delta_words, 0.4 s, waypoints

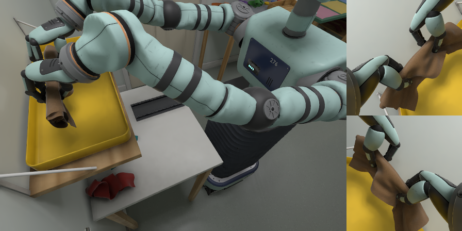R -280 269 327, -29 92 -27, -71 -40 -58, 0, tips 14 30 104, 17 44 106, 3 39 104. L -241 268 237, -40 92 -3, 91 40 14, 0, tips 14 -28 103, 18 -43 105, 4 -39 103. Base. Camera 709, 2 80 59, 100 -3 0

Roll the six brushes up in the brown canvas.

R left 2 down 18 near 3 tipnear 1 tipleft 2 open 1t500510497i500492497m500498498 L down 19 near 3 tipnear 1 tipleft 2 close 1t500491498i499506497m500500500 B500500500
